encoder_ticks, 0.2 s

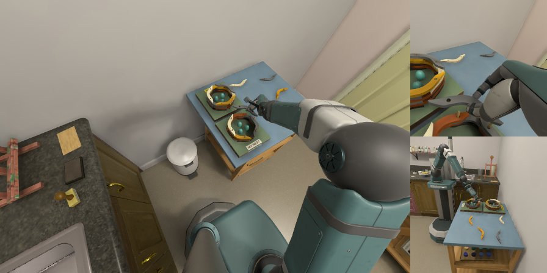R joints -56 35 105 -4 39, 385 546 124, -19 40 -90, 90 43 0, 4, tips 15 34 124, 15 61 126, 7 44 69. Torso joints 608. Base. Head 62 63. Camera -30 229 740, 21 40 -89, 88 -47 0
1408,2444,3239,2007,2497,4,15,34,124,15,61,126,7,44,69,608,0,0,2048,2754,2765

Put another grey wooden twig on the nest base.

1427,2442,3261,1987,2496,0,15,37,123,15,58,125,7,44,70,608,0,0,2048,2754,2765
